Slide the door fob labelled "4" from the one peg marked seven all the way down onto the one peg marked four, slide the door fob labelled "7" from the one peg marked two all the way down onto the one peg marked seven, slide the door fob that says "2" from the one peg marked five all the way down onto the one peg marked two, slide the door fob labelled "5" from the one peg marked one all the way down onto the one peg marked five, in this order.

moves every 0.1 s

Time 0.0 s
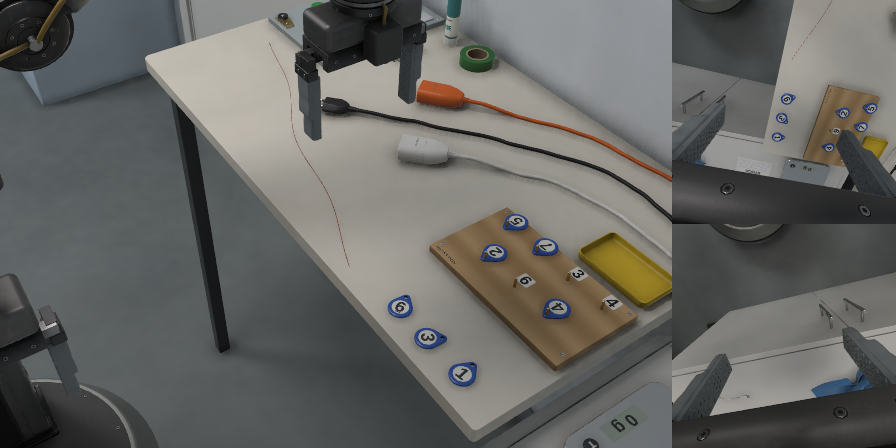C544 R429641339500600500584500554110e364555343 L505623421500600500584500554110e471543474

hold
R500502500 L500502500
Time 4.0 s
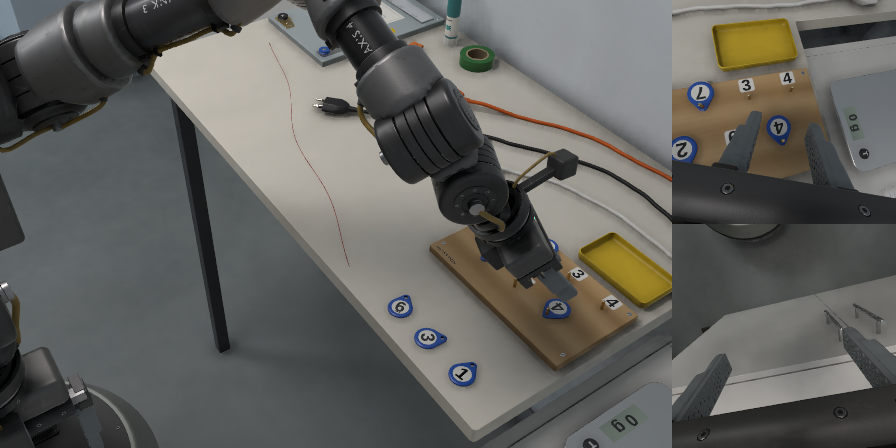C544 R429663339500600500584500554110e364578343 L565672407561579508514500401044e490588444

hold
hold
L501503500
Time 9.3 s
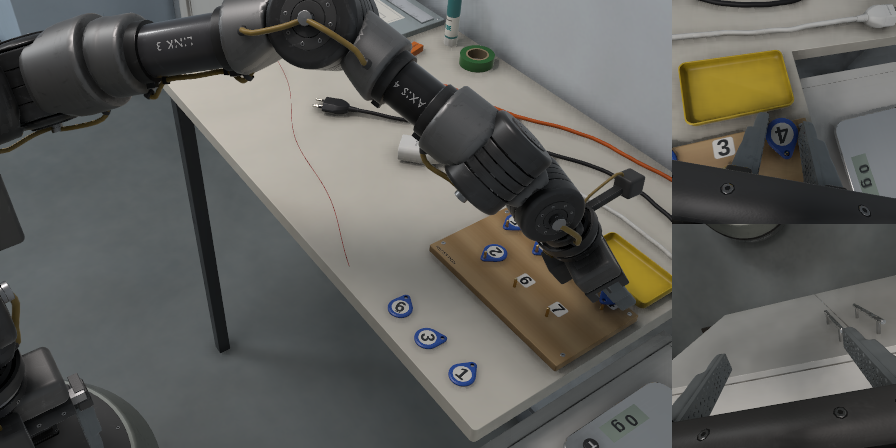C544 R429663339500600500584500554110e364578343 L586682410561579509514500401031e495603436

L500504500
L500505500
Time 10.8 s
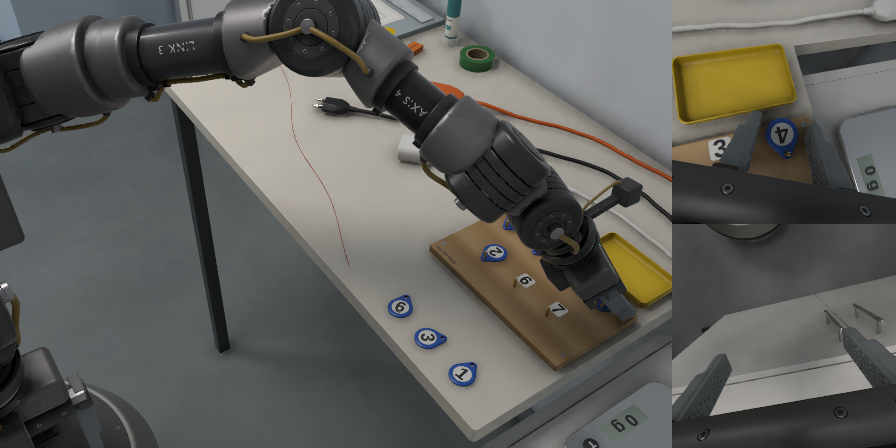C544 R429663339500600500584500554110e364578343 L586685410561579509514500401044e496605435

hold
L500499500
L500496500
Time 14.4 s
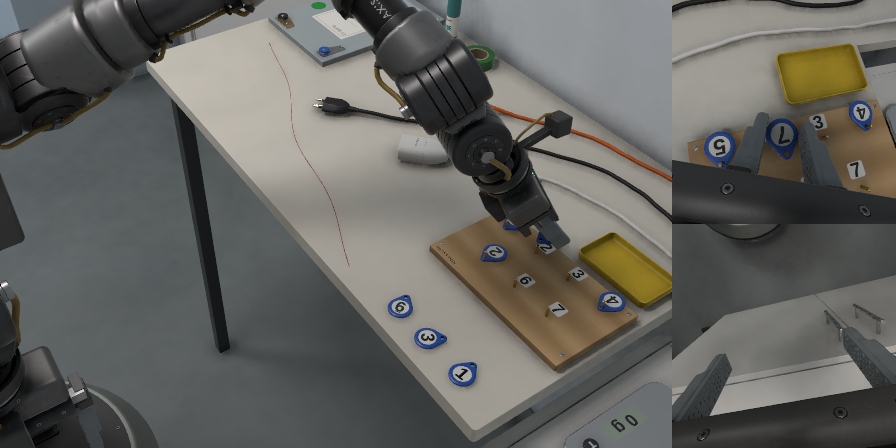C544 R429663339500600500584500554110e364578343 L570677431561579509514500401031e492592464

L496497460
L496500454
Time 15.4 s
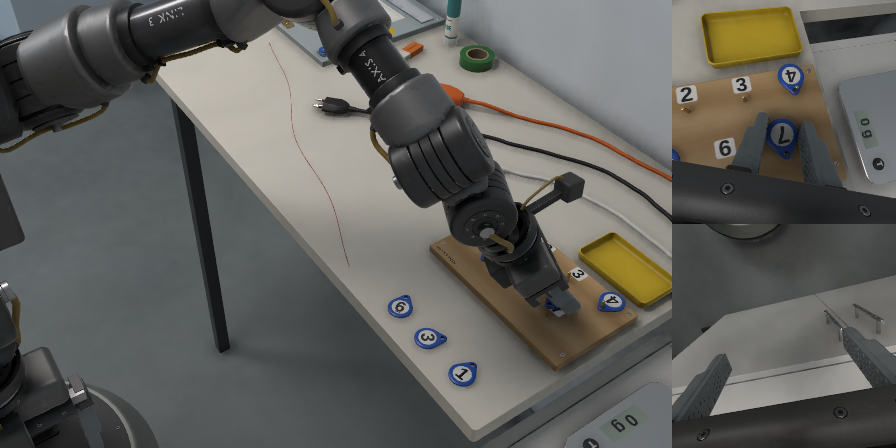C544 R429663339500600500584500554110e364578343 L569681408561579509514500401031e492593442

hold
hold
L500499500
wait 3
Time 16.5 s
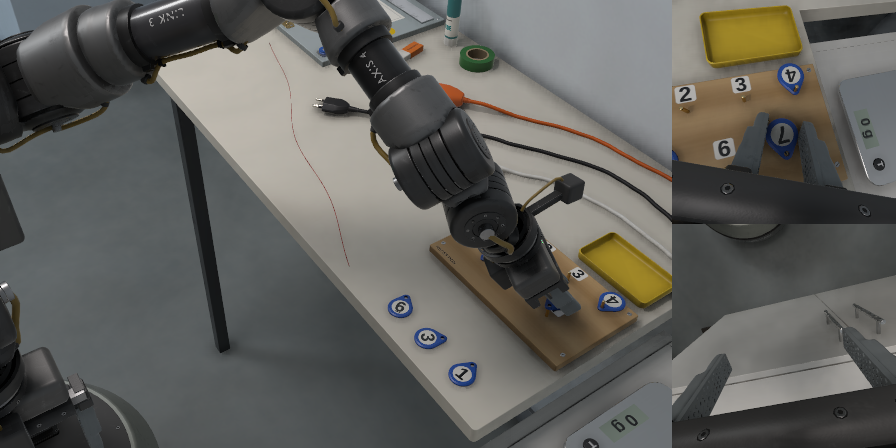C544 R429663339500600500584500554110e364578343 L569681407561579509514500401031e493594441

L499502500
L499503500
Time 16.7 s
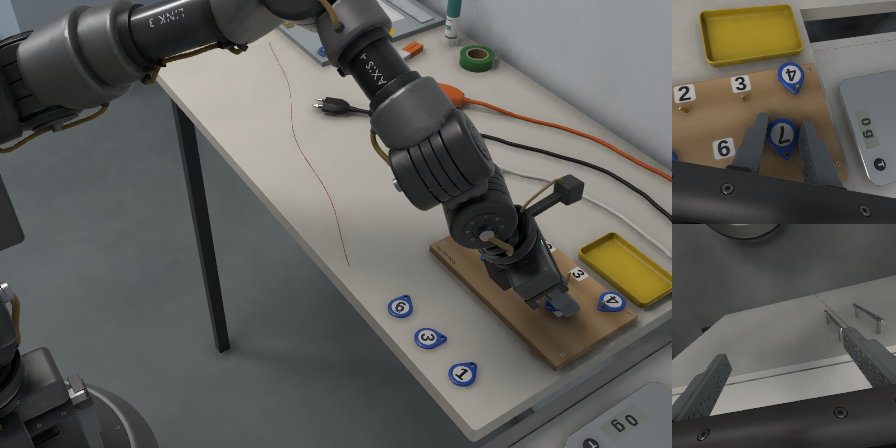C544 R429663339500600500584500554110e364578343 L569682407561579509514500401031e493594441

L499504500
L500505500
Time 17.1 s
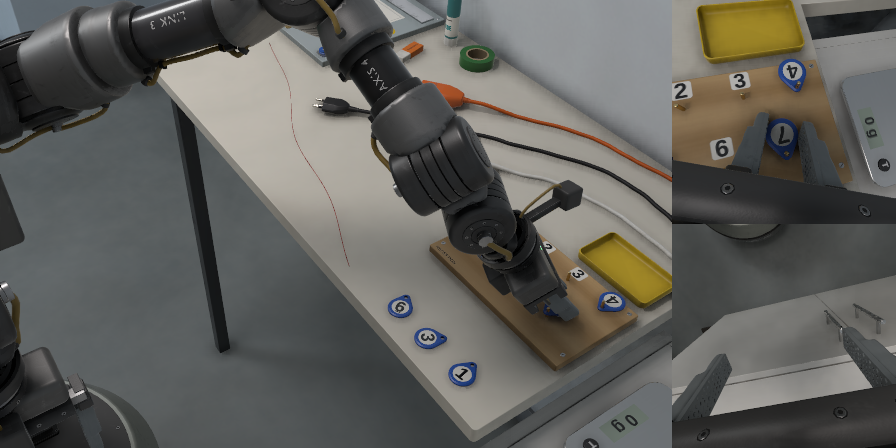C544 R429663339500600500584500554110e364578343 L569684407561579509514500401031e493595441

L499504500
L499503500
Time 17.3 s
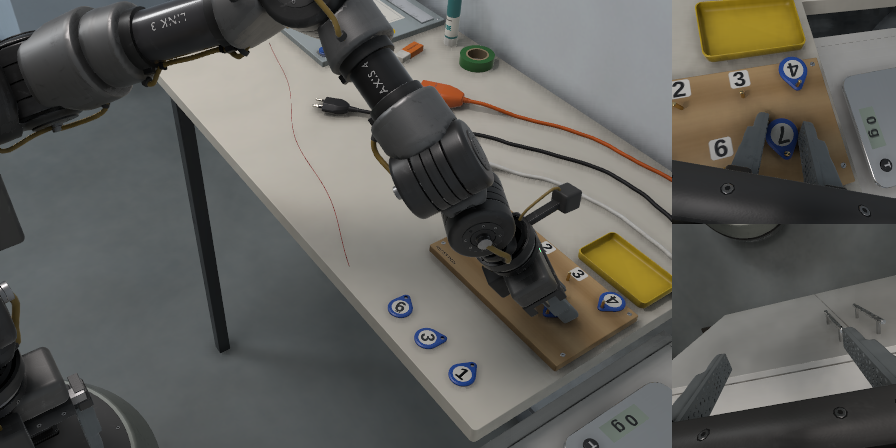C544 R429663339500600500584500554110e364578343 L569685407561579509514500401031e493596441

hold
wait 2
L500499500500500500513
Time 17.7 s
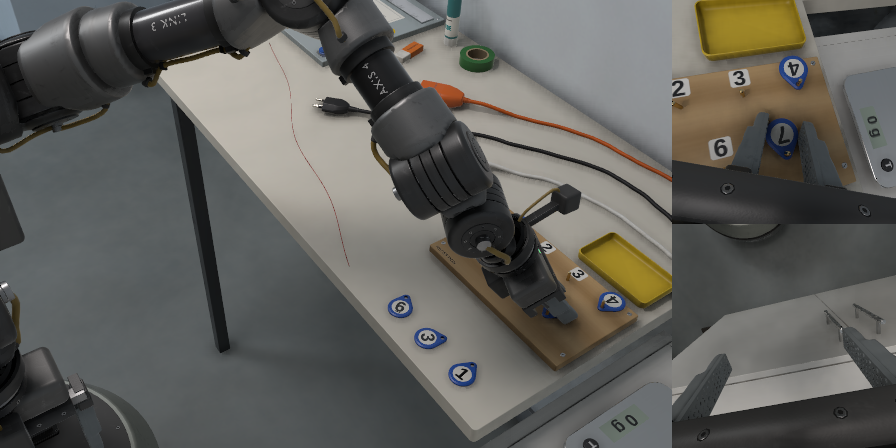C544 R429663339500600500584500554110e364578343 L569685407561579509514500401031e493596441

hold
hold
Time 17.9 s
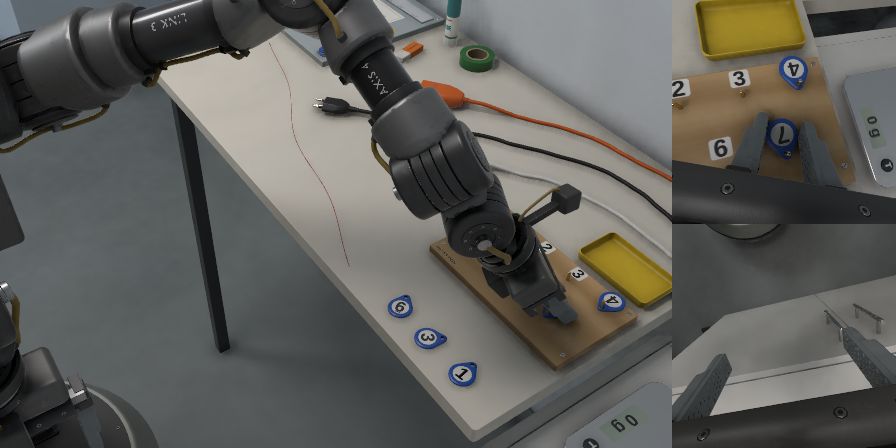C544 R429663339500600500584500554110e364578343 L569685407561579509514500401037e493596441

hold
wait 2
L500498500
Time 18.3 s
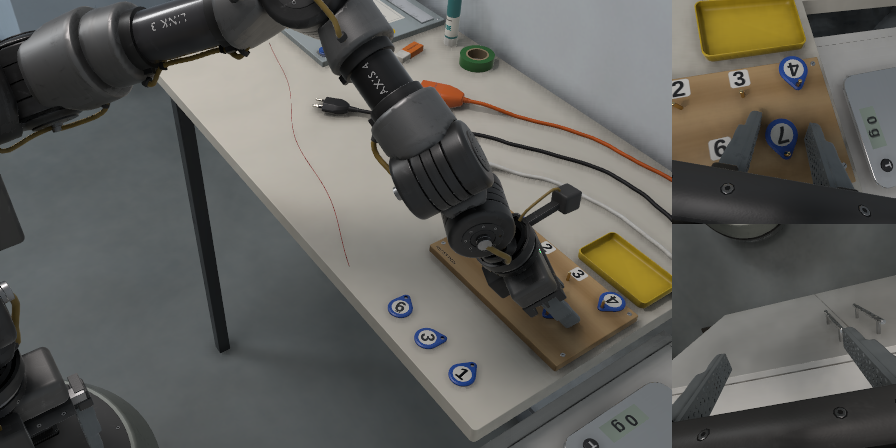C544 R429663339500600500584500554110e364578343 L569685407561579509514500401044e493596441

L500494500
L499489500
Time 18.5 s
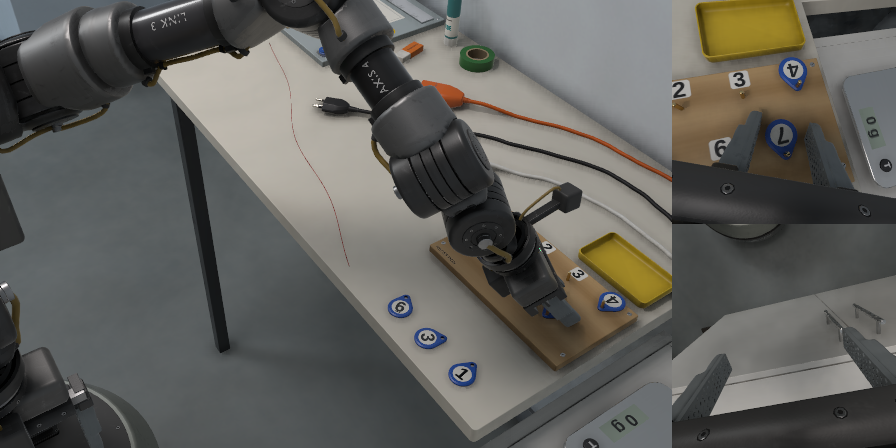C544 R429663339500600500584500554110e364578343 L569684407561579509514500401044e493595441

L499485500
L497485504
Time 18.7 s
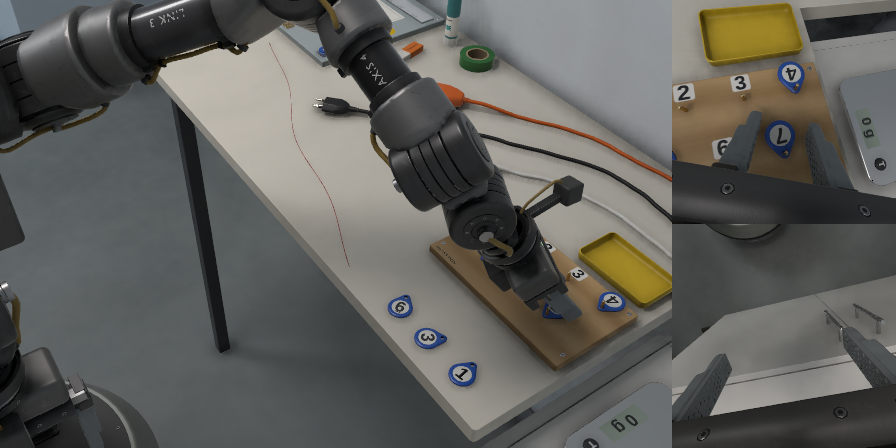C544 R429663339500600500584500554110e364578343 L569681407561579509514500401044e493594441

L493488510
L487493521
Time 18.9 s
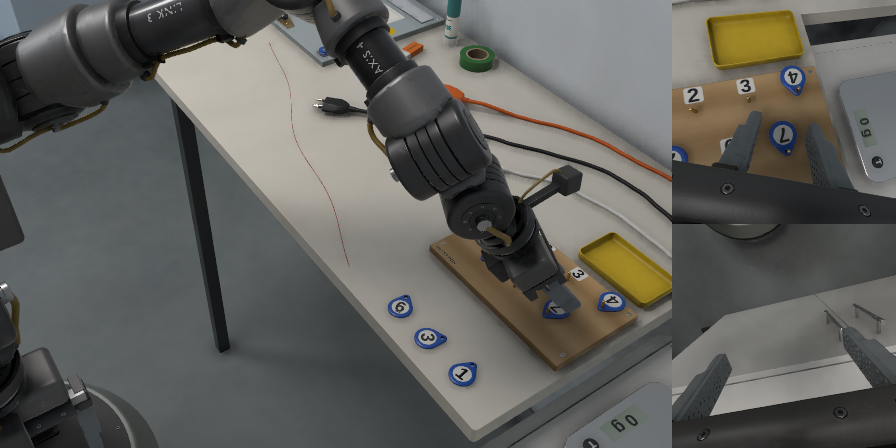C544 R429663339500600500584500554110e364578343 L567678409561579509514500401044e492592444

L480496533e499492542
L476498540
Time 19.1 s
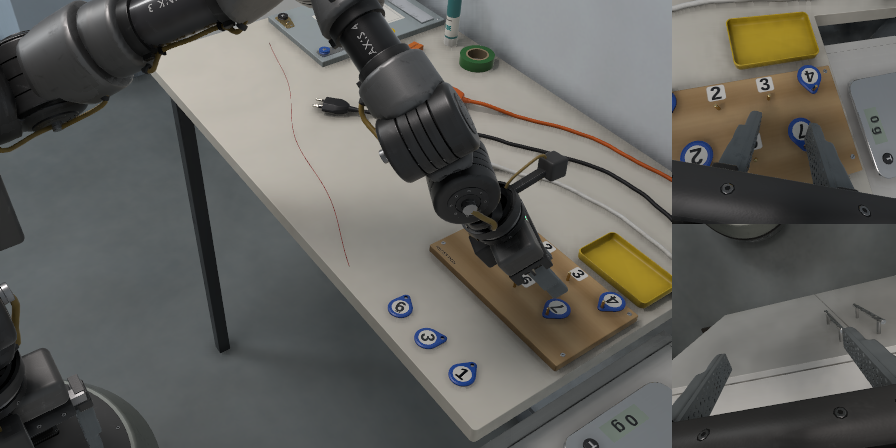C544 R429663339500600500584500554110e364578343 L564678415561579509514500401044e492590452

L473501543
L476504537
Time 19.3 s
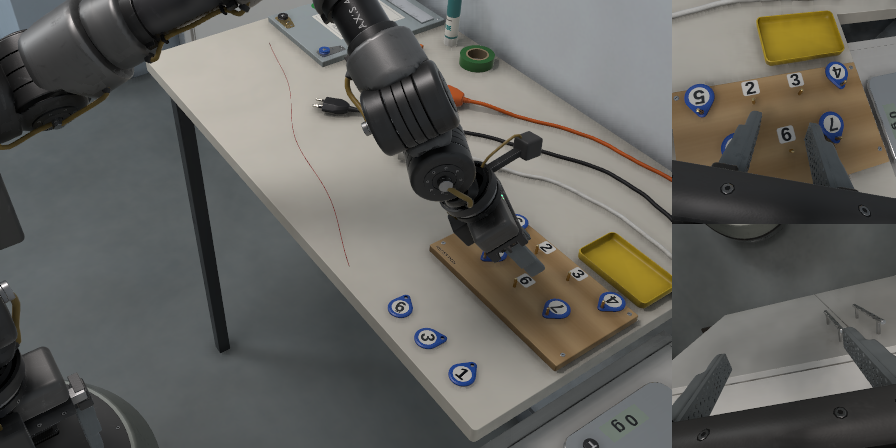C544 R429663339500600500584500554110e364578343 L558678424561579509514500401044e491589463

L482506527
L490509516
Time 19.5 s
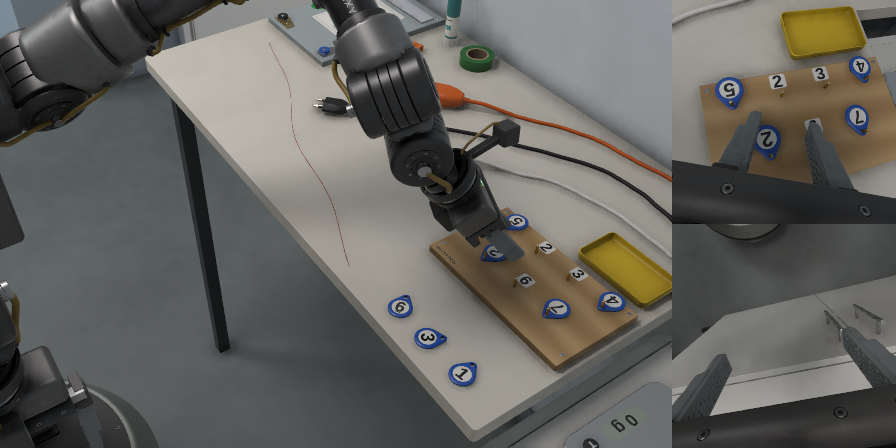C544 R429663339500600500584500554110e364578343 L554679430561579508514500401044e490589470

L496512507
L499513502
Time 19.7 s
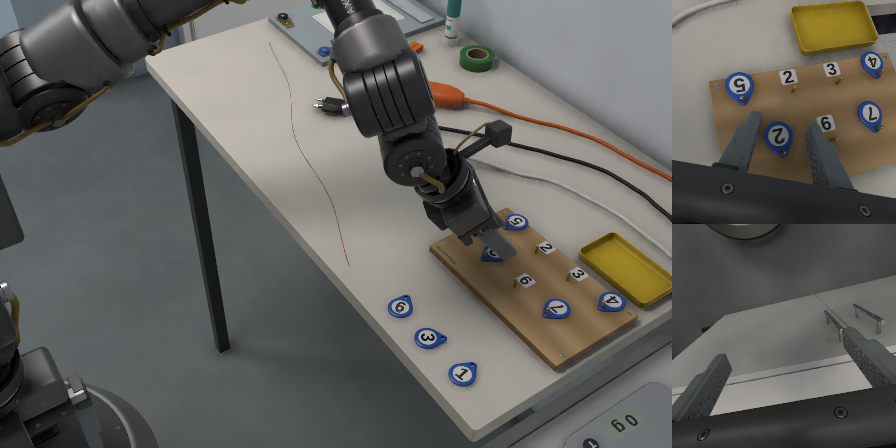C544 R429663339500600500584500554110e364578343 L553681432561579509514500401044e490591471

L500511500
L500507500
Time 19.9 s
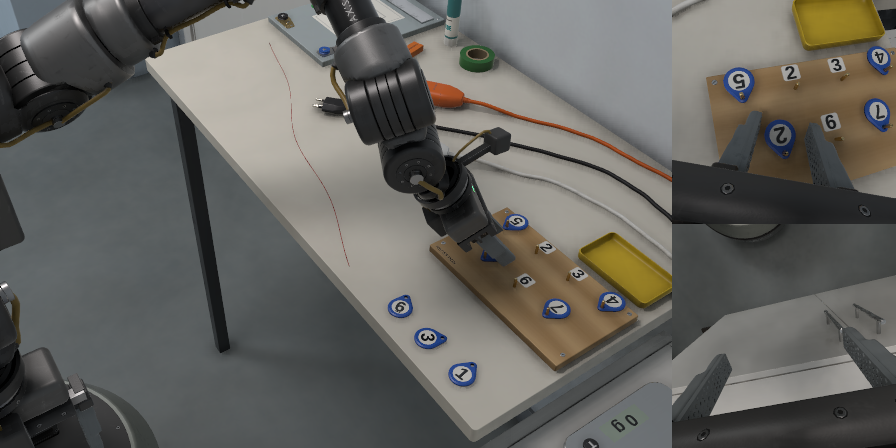C544 R429663339500600500584500554110e364578343 L553684432561579509514500401044e491592471

L500504500
hold
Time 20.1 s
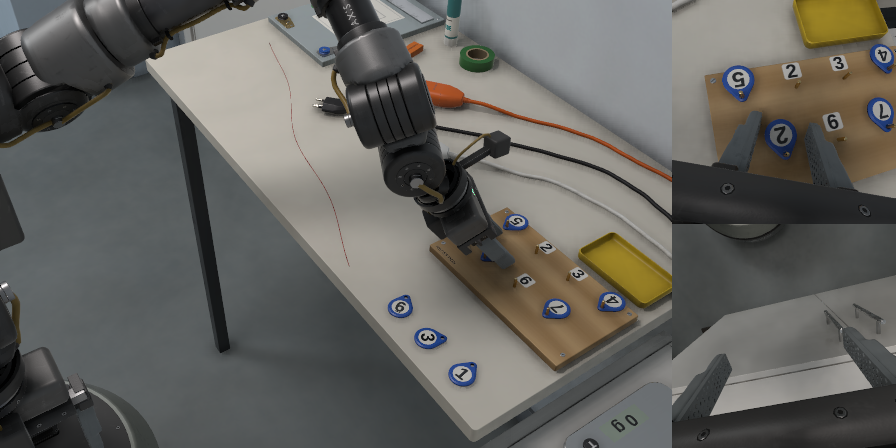C544 R429663339500600500584500554110e364578343 L553685432561579509514500401044e491593470

L499501500
hold
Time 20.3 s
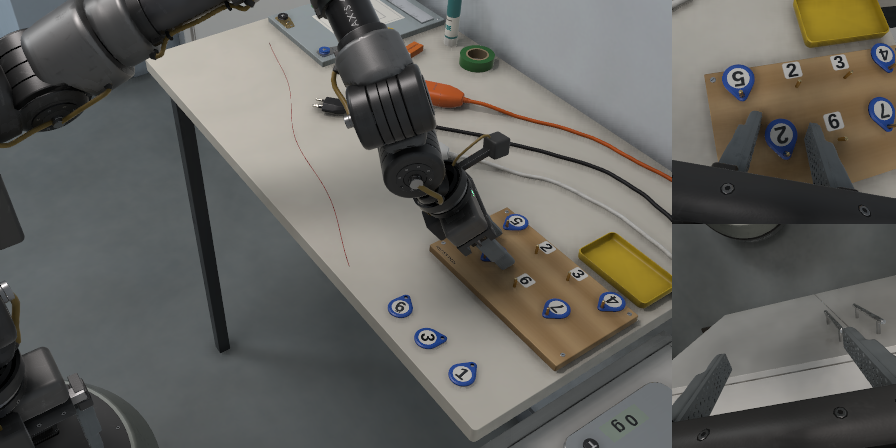C544 R429663339500600500584500554110e364578343 L553685432561579509514500401044e491593470

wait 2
L500500500500500500496
hold
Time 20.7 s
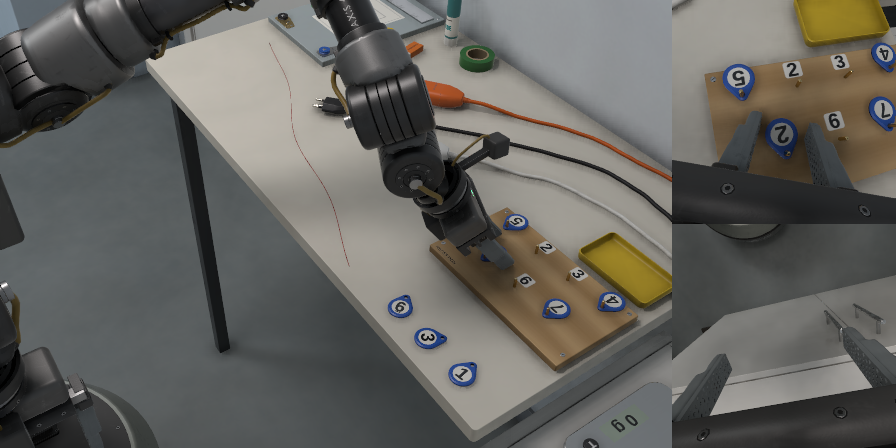C544 R429663339500600500584500554110e364578343 L553685432561579509514500401044e491593470

L500500500500500500460
L500500500500500500460
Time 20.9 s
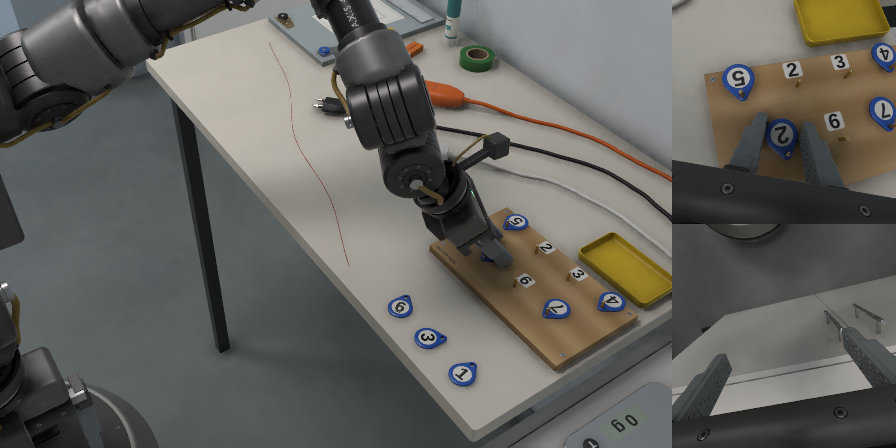C544 R429663339500600500584500554110e364578343 L553685432561579509514500401031e491593470

hold
hold
L499499500
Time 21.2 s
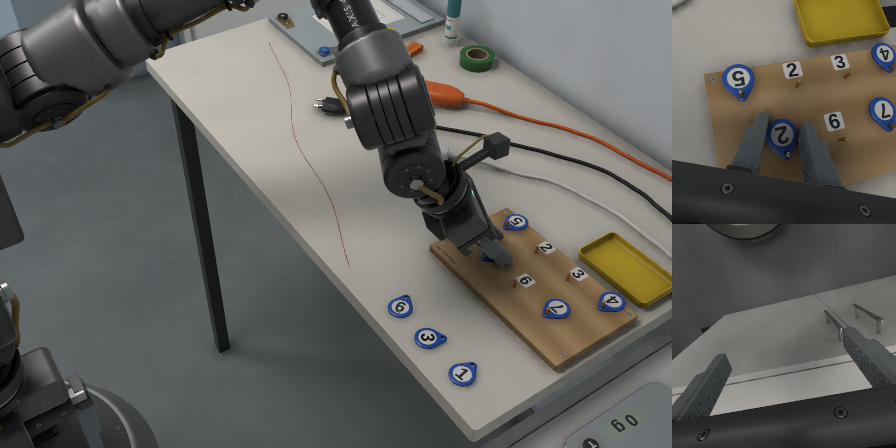C544 R429663339500600500584500554110e364578343 L553685432561579509515500401031e491593470

L499496500
L500493500
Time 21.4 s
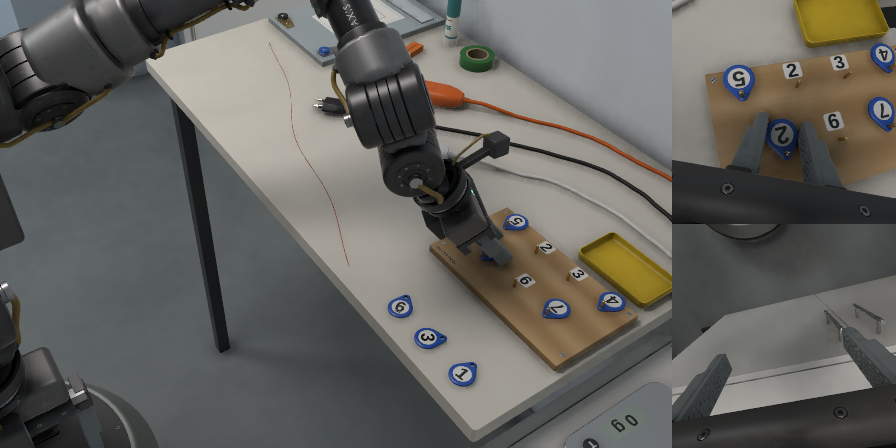C544 R429663339500600500584500554110e364578343 L553684432561579509514500401031e491592471

L500490500
L500487500
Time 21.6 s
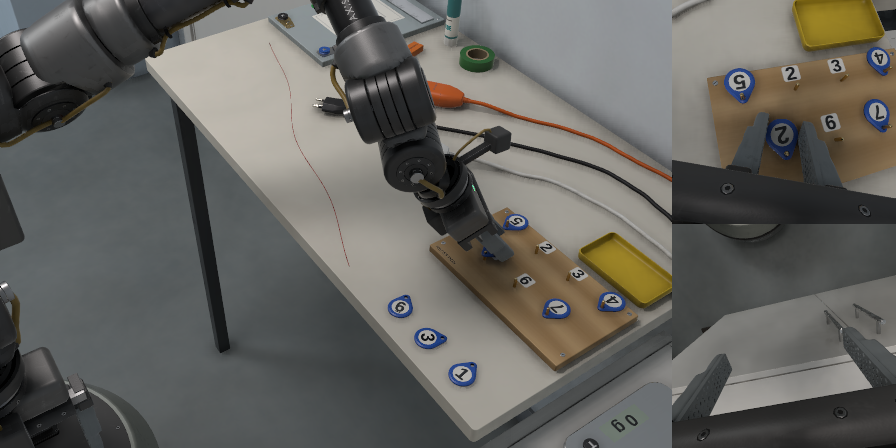C544 R429663339500600500584500554110e364578343 L553682432561579509514500401031e491592471

L500485500
L502487501
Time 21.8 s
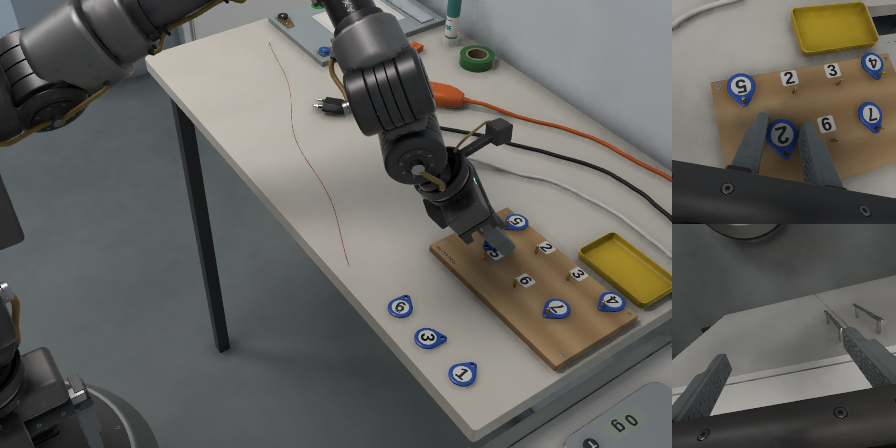C544 R429663339500600500584500554110e364578343 L553679432561579509514500401031e490590471

L507490501
L515493502
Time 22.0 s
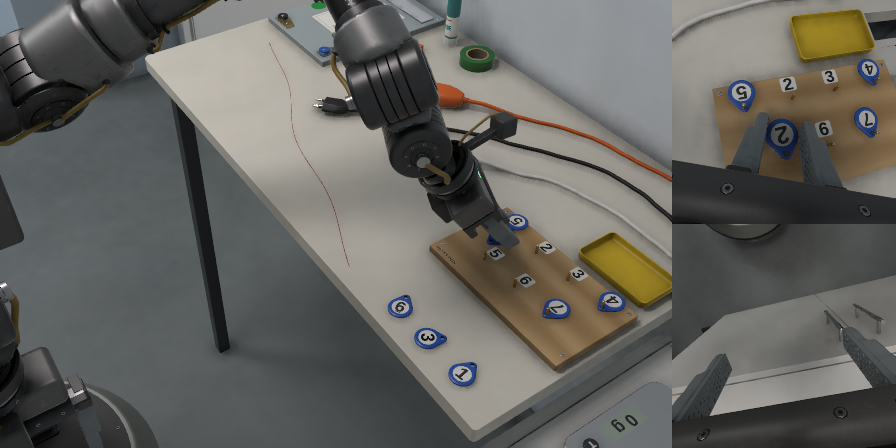C544 R429663339500600500584500554110e364578343 L555677432561579509515500401031e489589472

L523496503
L528499504
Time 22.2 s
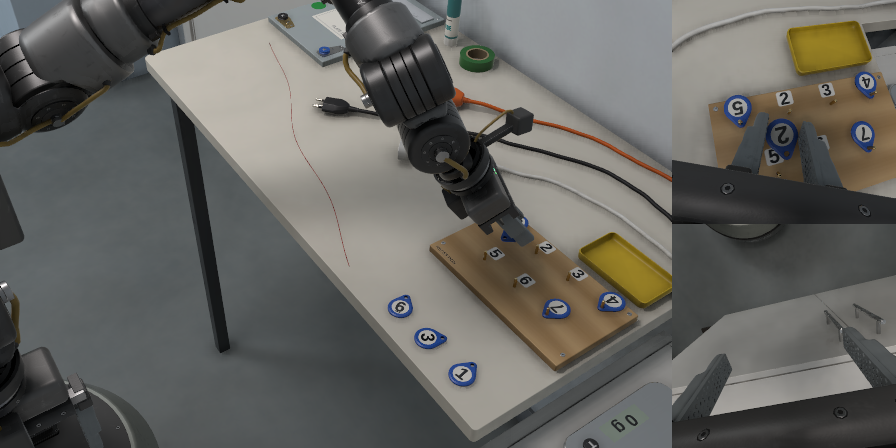C544 R429663339500600500584500554110e364578343 L560677433560579509515500401031e490590471

L530501505
L527503504
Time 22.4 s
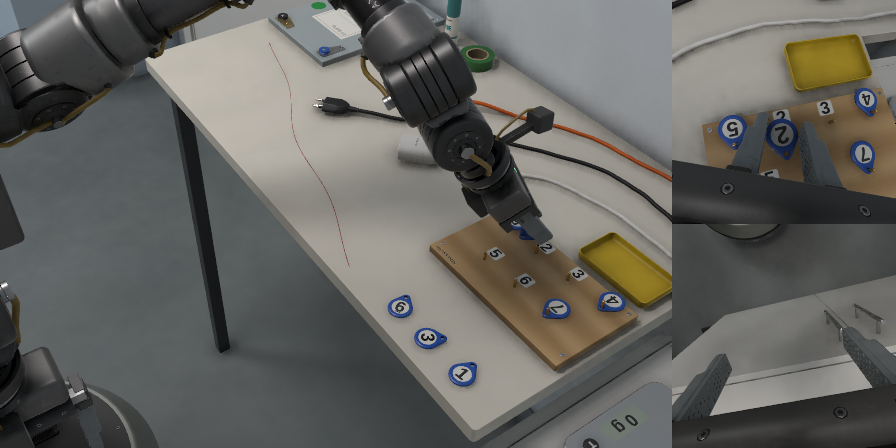C544 R429663339500600500584500554110e364578343 L566677434560579509515500401031e491591470

L519505503
L511506502
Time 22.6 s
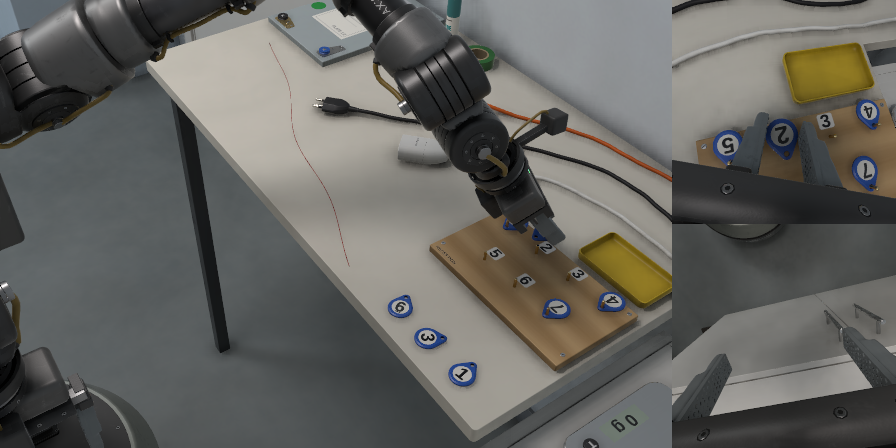C544 R429663339500600500584500554110e364578343 L570678435560579509515500401031e492593469

L504507500
L501506500
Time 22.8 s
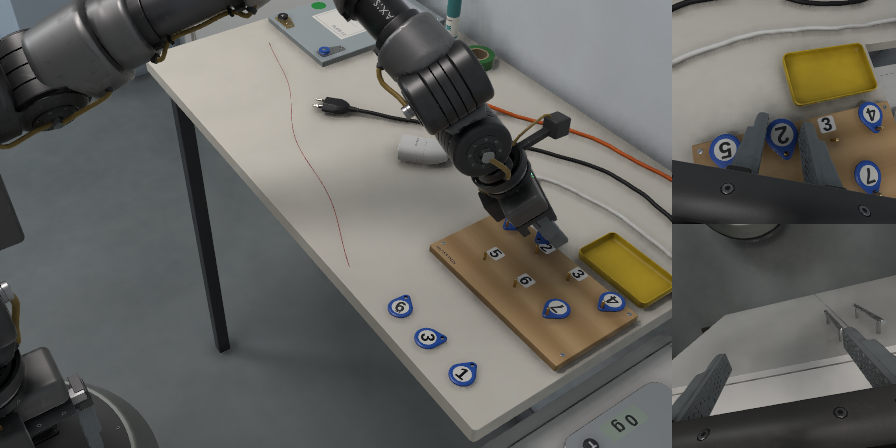C544 R429663339500600500584500554110e364578343 L571680435561579509515500401031e493594468

hold
hold
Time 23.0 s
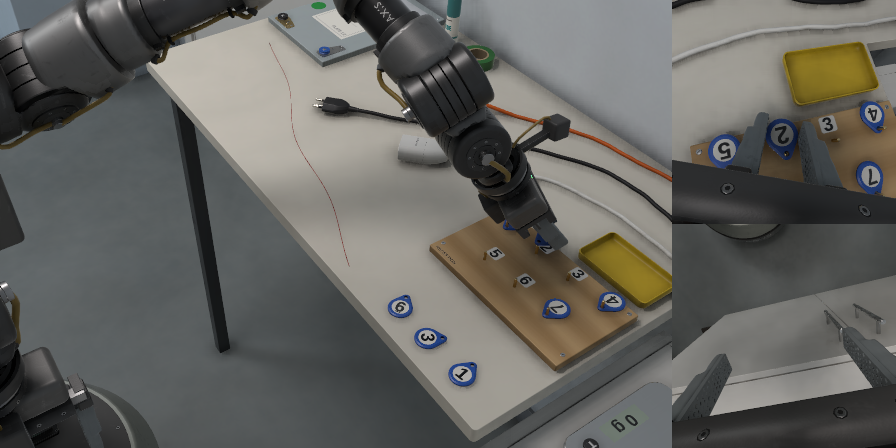C544 R429663339500600500584500554110e364578343 L571680435561579509514500401031e493595468

hold
L499500500
L499501499
L499502499
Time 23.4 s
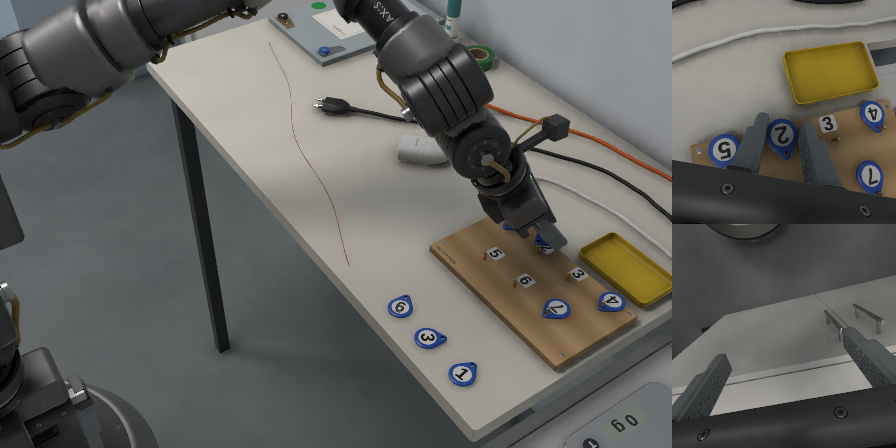C544 R429663339500600500584500554110e364578343 L571681435561579509515500401031e493595468

L500502499
L500502500
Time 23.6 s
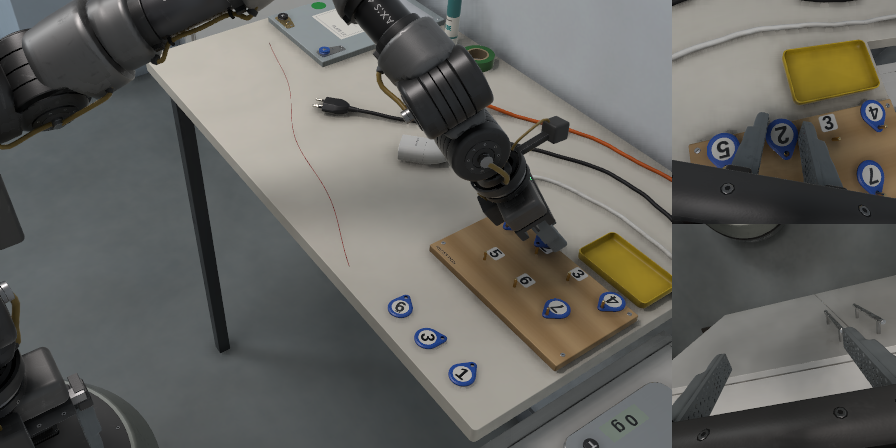C544 R429663339500600500584500554110e364578343 L571681434561579509514500401031e493595468

L500502500
L500503500
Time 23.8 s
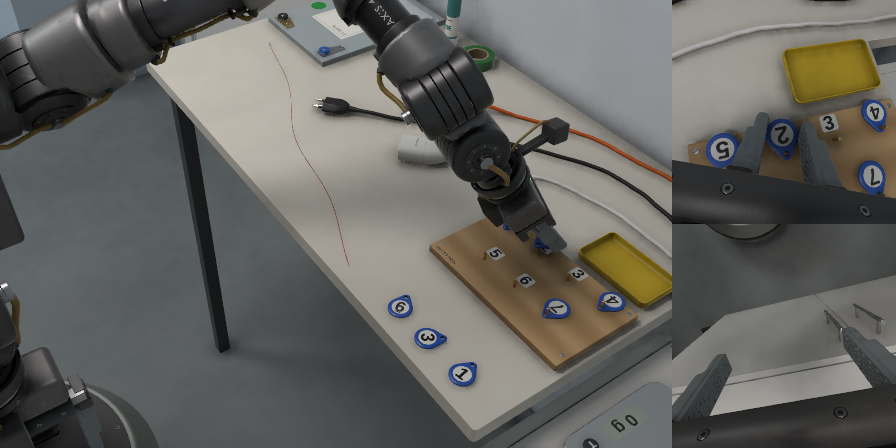C544 R429663339500600500584500554110e364578343 L571682434561579509514500401031e493595468

L500504500
L500504500
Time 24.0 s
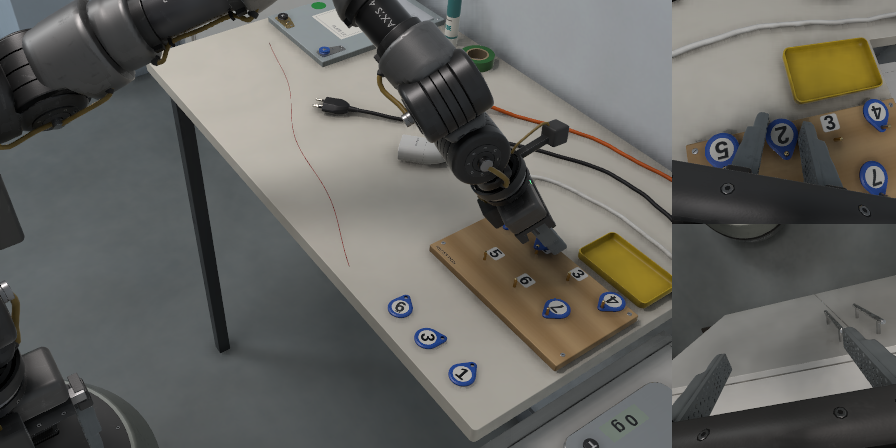C544 R429663339500600500584500554110e364578343 L571683434561579509514500401031e493596468

L499505500
L499505500
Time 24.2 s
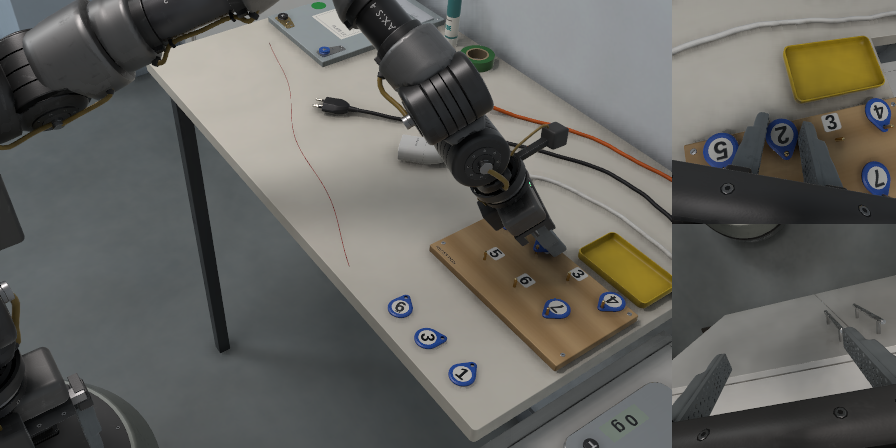C544 R429663339500600500584500554110e364578343 L571684434561579509514500401031e494596468

L499505500
L500503500
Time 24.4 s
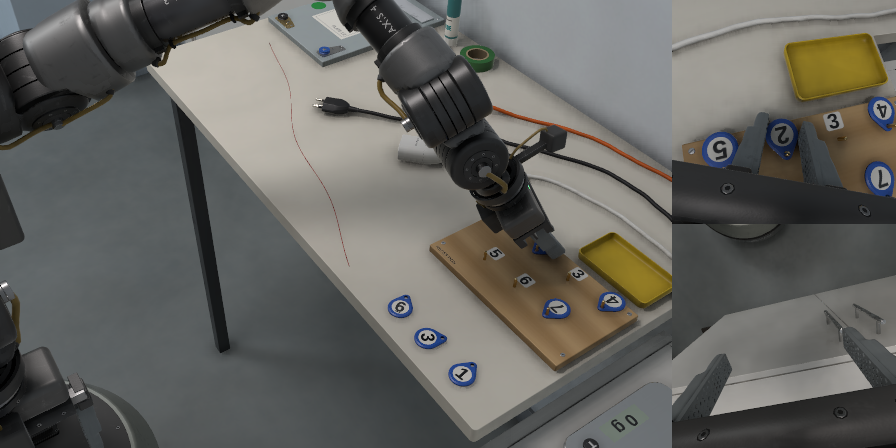C544 R429663339500600500584500554110e364578343 L571685435561579509515500401031e494597467

hold
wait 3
L500500500500500500513
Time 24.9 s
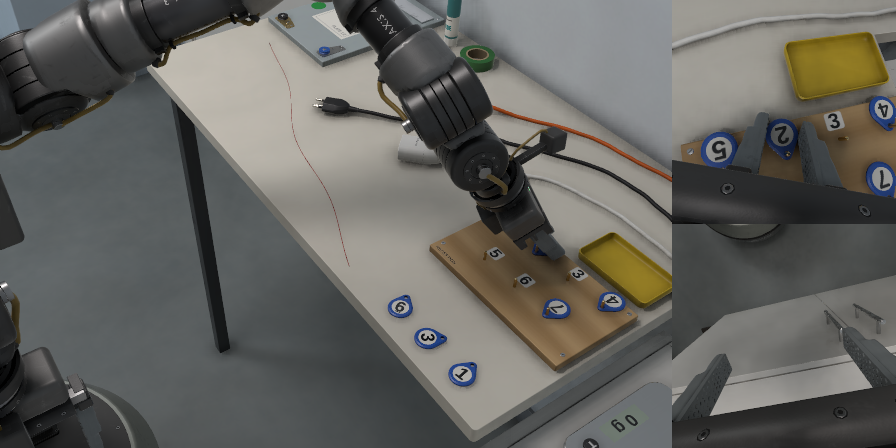C544 R429663339500600500584500554110e364578343 L571685434561579509514500401031e494597467

hold
hold
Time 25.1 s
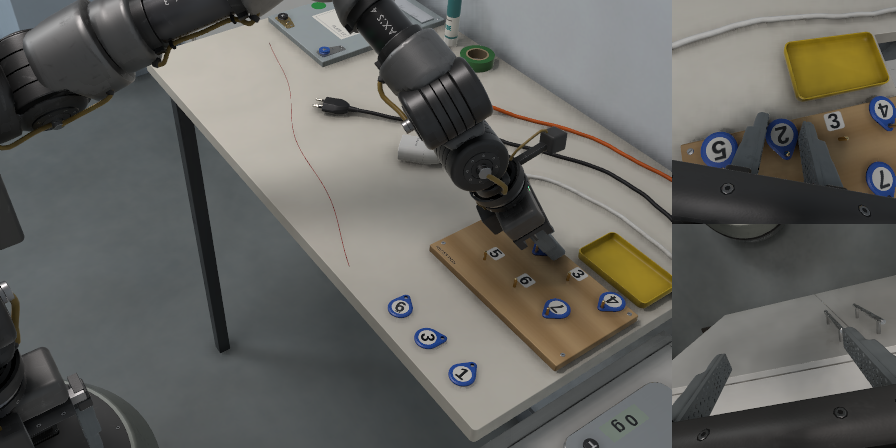C544 R429663339500600500584500554110e364578343 L571685434561579509514500401037e494597467

hold
hold
hold
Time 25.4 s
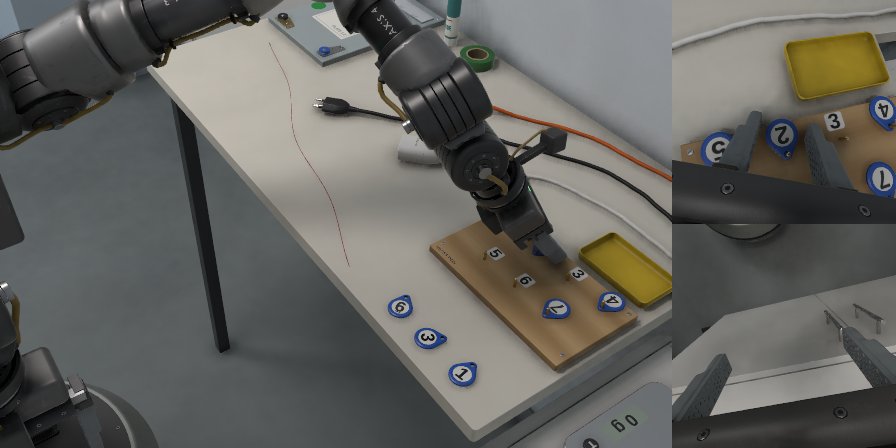C544 R429663339500600500584500554110e364578343 L571685434561579509514500401044e494597467

L499497500
L499494500
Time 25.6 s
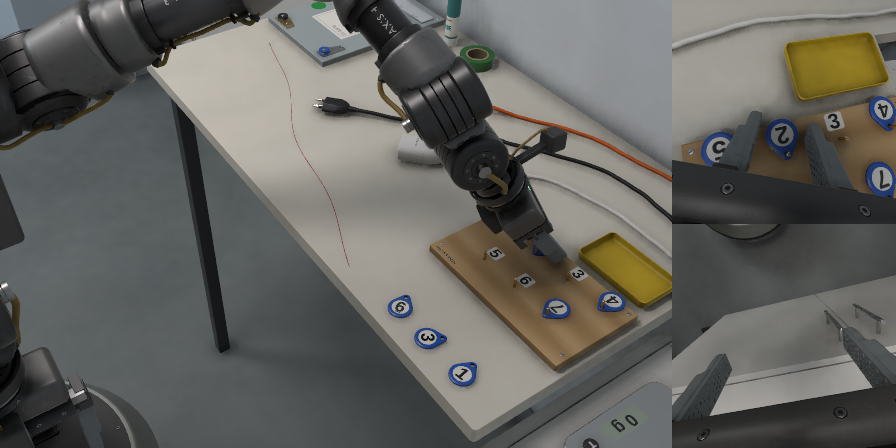C544 R429663339500600500584500554110e364578343 L571685435561579509514500401044e494597467

L499489500
L500485500
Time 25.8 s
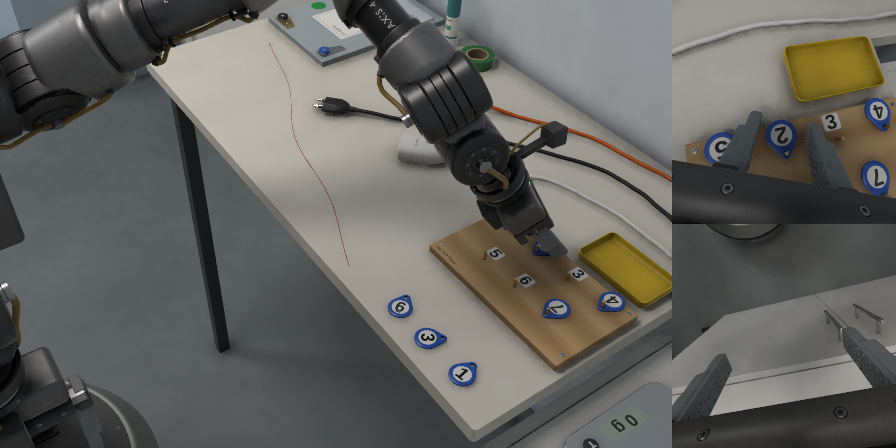C544 R429663339500600500584500554110e364578343 L571682435561579509514500401044e493596468

L499484502
L497488505
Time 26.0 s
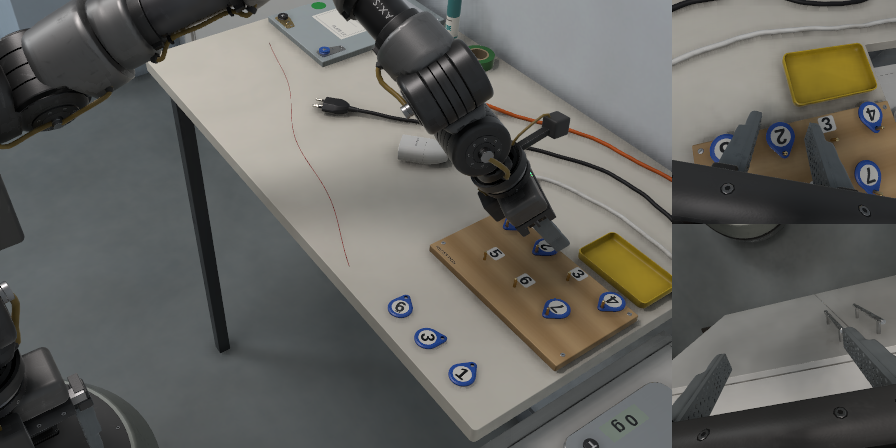C544 R429663339500600500584500554110e364578343 L570679435561579509514500401044e493594469

L493493510
L489496517
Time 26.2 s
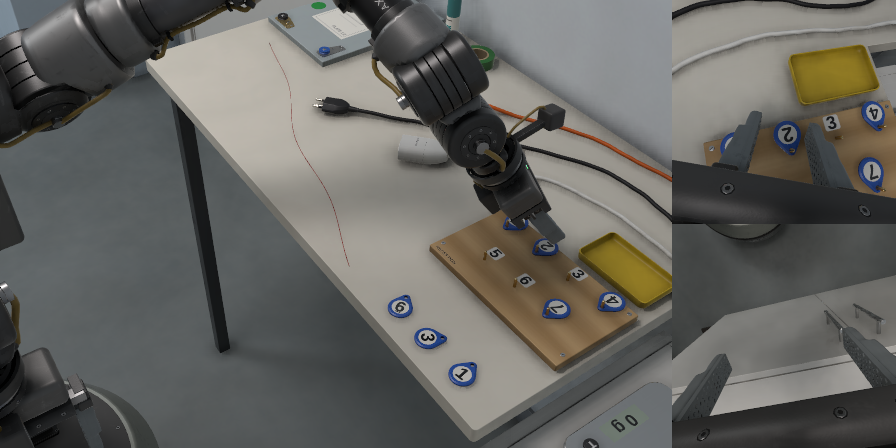C544 R429663339500600500584500554110e364578343 L569678437561579509514500401044e492593471

L488498520
L487501521
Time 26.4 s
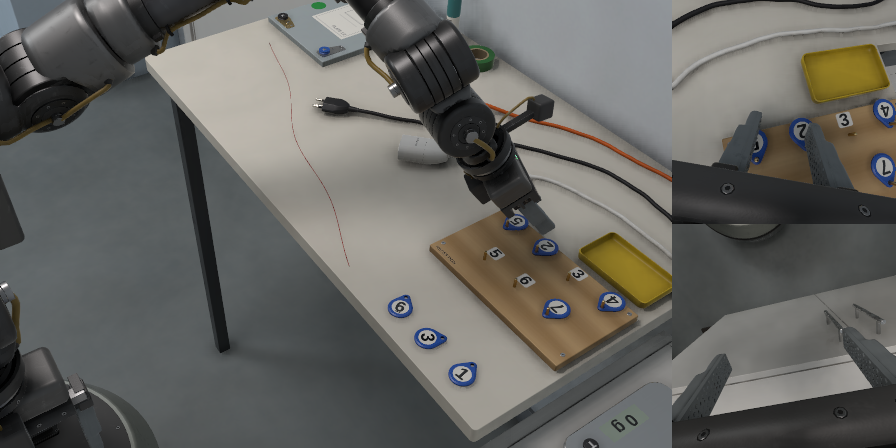C544 R429663339500600500584500554110e364578343 L566678442561579509514500401044e490593477

L488504519
L491507514
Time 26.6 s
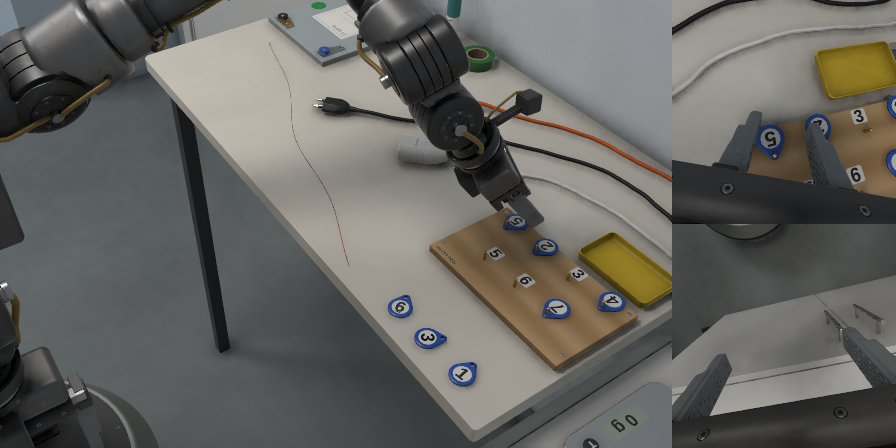C544 R429663339500600500584500554110e364578343 L564679445561579509514500401044e489594482

L495509508
L497512503
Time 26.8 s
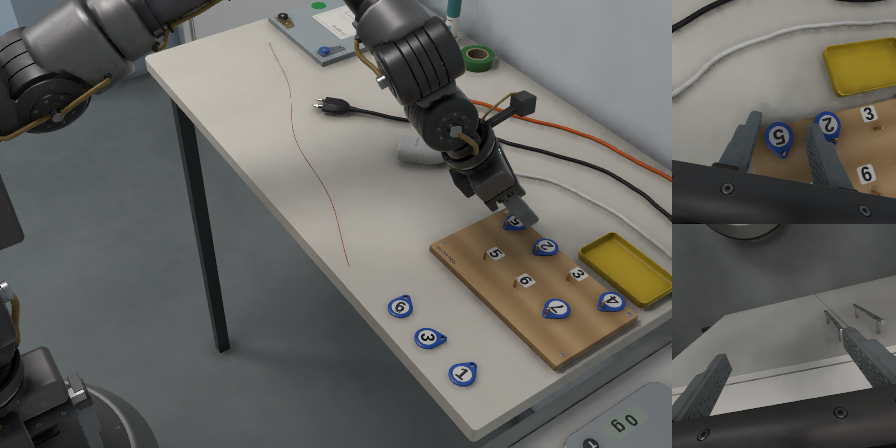C544 R429663339500600500584500554110e364578343 L563681447561579509514500401044e489595484

L499512500
L500510500
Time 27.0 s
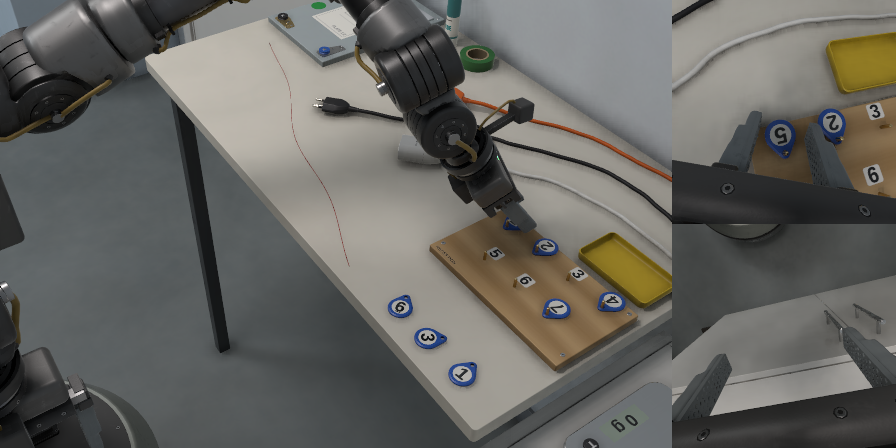C544 R429663339500600500584500554110e364578343 L563683447561579509514500401044e490597484

L500507500
L500504500
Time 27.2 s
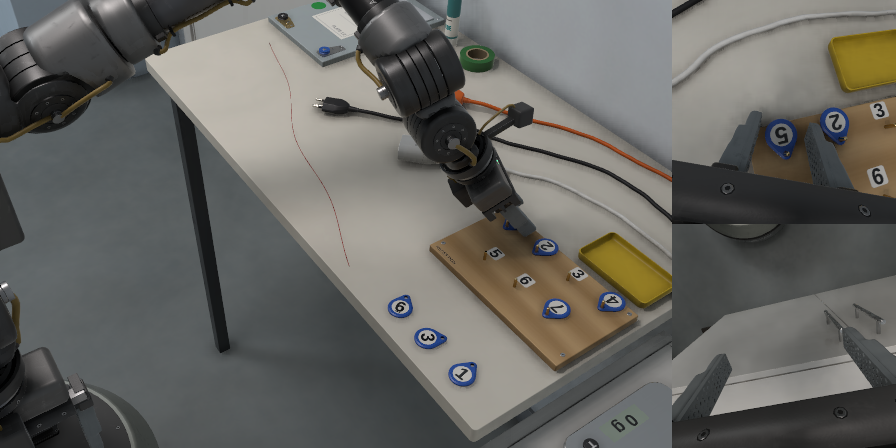C544 R429663339500600500584500554110e364578343 L563685447561579509514500401044e490598484

L500502500
L499501500
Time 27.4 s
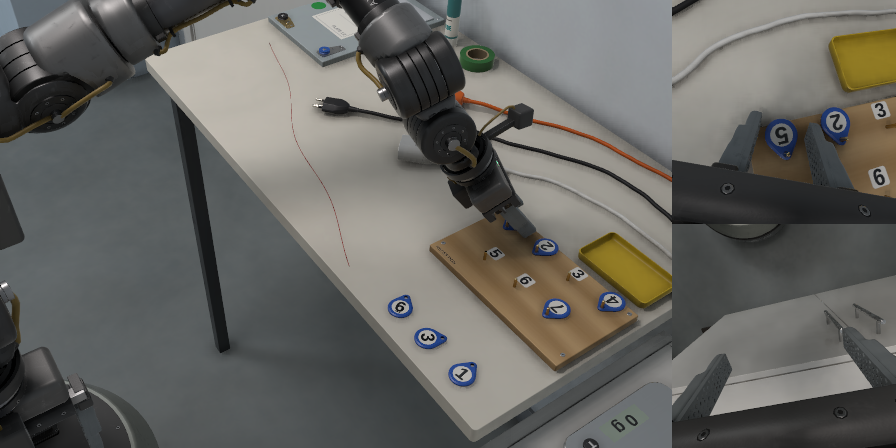C544 R429663339500600500584500554110e364578343 L563685447561579509514500401044e490598483

hold
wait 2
L500500500500500500460
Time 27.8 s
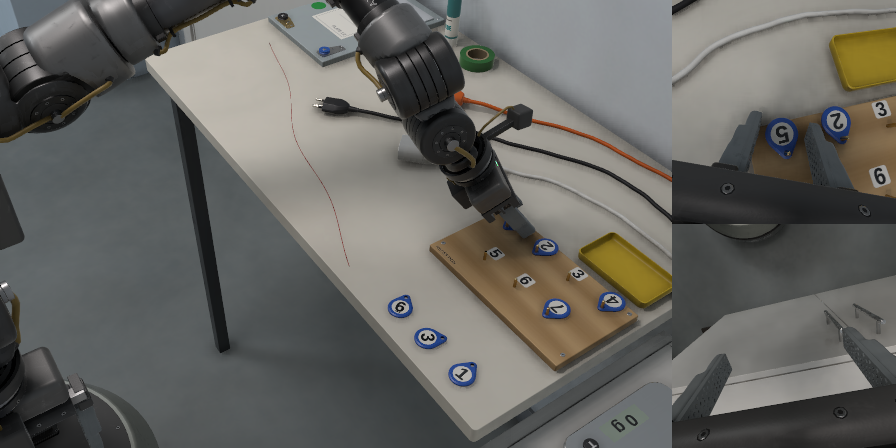C544 R429663339500600500584500554110e364578343 L563685447561579509514500401044e490598484

L500500500500500500460
L500500500500500500460
